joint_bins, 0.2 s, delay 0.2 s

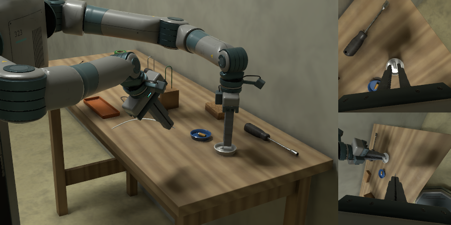R joints 93 43 -98 123 -107 48 116, 576 -44 133, 30 54 -78, -38 -69 -62, 2. L joints 82 17 -85 66 -98 90 -120, 733 92 41, 0 0 -100, 18 -98 0, 20. Torso joints 694. Camera 921 -1281 708, -24 89 -39, 96 27 2

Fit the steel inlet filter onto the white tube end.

128 128 128 128 128 128 128 1 127 128 128 128 127 127 128 40 128
